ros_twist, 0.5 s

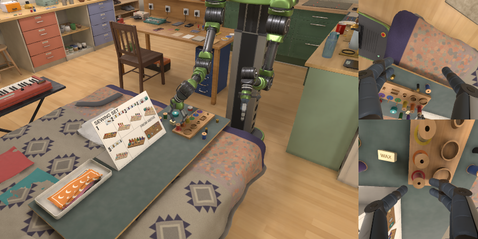R 691 -126 89, 6 7 -100, -17 98 6, 44, tips 0 -31 145, 12 30 146, -12 30 146. L 517 231 177, 1 0 -100, 94 34 1, 100, tips 0 59 146, 12 -58 146, -12 -58 146. Base. Camera 1828 671 1042, -68 -47 -56, -56 83 -1

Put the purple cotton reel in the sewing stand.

right_twist: {linear: {x: -0.001, y: -0.005, z: 0.003}, angular: {x: 0.00, y: 0.00, z: 0.00}}
right_gripper: {position: 0.044}
right_thumb: {thumb_x: 0.000, thumb_y: 0.000, thumb_z: 0.000}
right_index: {index_x: 0.000, index_y: 0.000, index_z: 0.000}
right_middle: {middle_x: 0.000, middle_y: 0.000, middle_z: 0.000}
left_twist: {linear: {x: 0.000, y: 0.000, z: 0.000}, angular: {x: 0.00, y: 0.00, z: 0.00}}
left_gripper: {position: 0.100}
left_thumb: {thumb_x: 0.000, thumb_y: 0.000, thumb_z: 0.000}
left_index: {index_x: 0.000, index_y: 0.000, index_z: 0.000}
left_middle: {middle_x: 0.000, middle_y: 0.000, middle_z: 0.000}
cmd_vel: {linear: {x: 0.000, y: 0.000}, angular: {z: 0.000}}
